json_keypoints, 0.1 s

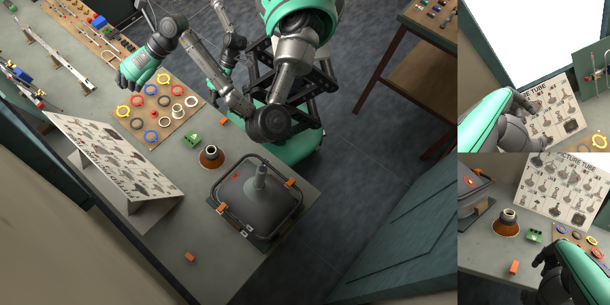R 259 191 71, -14 22 -97, 84 54 1, 26, tips 15 18 124, 15 75 125, 7 43 74, -10 40 66, -21 39 60. L 514 306 373, 27 -21 -94, -77 -63 -8, 26, tips 15 -19 124, 15 -76 126, 6 -43 74, -10 -40 66, -22 -39 60. Base. Camera 297 936 1152, -3 -44 -90, -100 9 0
{"right": {"points": [275.2, 164.1, 186.7, 239.2, 178.3, 70.7, 278.0, 203.3, 71.0], "thumb": [14.7, 18.1, 124.4], "index": [14.9, 75.3, 125.3], "middle": [6.5, 43.3, 73.9], "ring": [-9.7, 40.0, 66.1], "little": [-21.0, 38.7, 59.7]}, "left": {"points": [482.0, 330.6, 485.9, 496.8, 291.3, 371.2, 532.1, 320.1, 375.0], "thumb": [15.0, -18.7, 124.4], "index": [15.2, -75.5, 125.9], "middle": [5.8, -43.2, 73.8], "ring": [-9.7, -40.4, 65.8], "little": [-21.7, -39.1, 59.9]}, "base": [0.0, 0.0, 0.000]}

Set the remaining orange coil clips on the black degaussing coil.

{"right": {"points": [276.7, 170.9, 184.4, 240.3, 184.0, 68.4, 278.6, 210.3, 68.7], "thumb": [14.8, 17.9, 124.4], "index": [14.4, 75.1, 125.3], "middle": [6.5, 43.3, 74.1], "ring": [-9.8, 40.2, 65.9], "little": [-20.7, 38.7, 59.6]}, "left": {"points": [469.3, 365.2, 460.9, 492.9, 328.7, 346.7, 522.5, 363.1, 351.0], "thumb": [15.1, -18.4, 124.5], "index": [15.1, -75.5, 125.9], "middle": [5.7, -43.2, 73.9], "ring": [-9.8, -40.1, 65.3], "little": [-21.5, -39.1, 60.1]}, "base": [-0.1, 0.0, 0.000]}
